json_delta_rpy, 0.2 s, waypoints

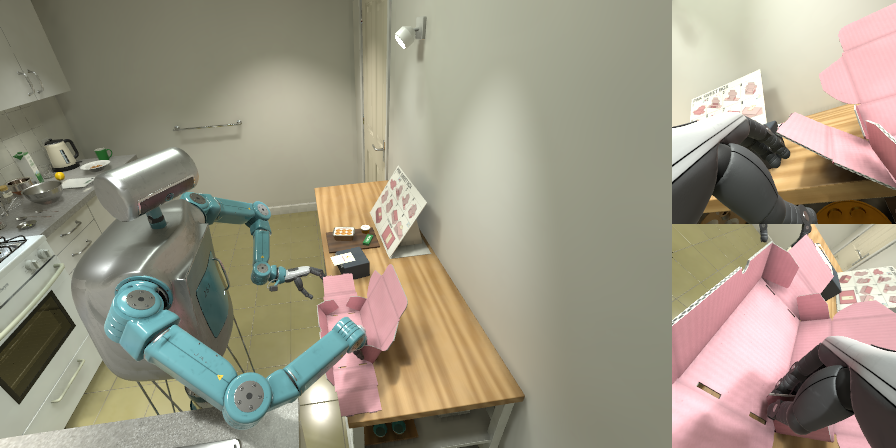R 555 -145 35, 18 -10 -98, 24 97 -5, 0, tips 15 41 124, 20 52 125, 3 52 124. L 442 164 45, 58 -21 -79, -78 -42 -46, 60, tips 15 -10 125, 22 -84 125, 4 -84 125. Base. Camera 454 -798 911, 7 85 -52, 99 -12 -6

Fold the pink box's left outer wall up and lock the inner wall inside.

{"right": {"position": {"x": -2.8, "y": 4.9, "z": -10.1}, "rotation": {"roll": 2.0, "pitch": 0.4, "yaw": -9.0}, "thumb": {"thumb_x": 5.5, "thumb_y": 34.2, "thumb_z": -18.6}, "index": {"index_x": -1.3, "index_y": -21.4, "index_z": -11.8}, "middle": {"middle_x": 1.7, "middle_y": -11.9, "middle_z": -6.1}}, "left": {"position": {"x": 0.4, "y": -0.2, "z": 0.0}, "grip": 0.63, "thumb": {"thumb_x": 0.2, "thumb_y": 0.1, "thumb_z": 0.0}, "index": {"index_x": 0.0, "index_y": 0.2, "index_z": 0.0}, "middle": {"middle_x": 0.0, "middle_y": -0.2, "middle_z": 0.0}}, "base": {"forward": 0.0, "left": 0.1, "turn_left": 0.0}}
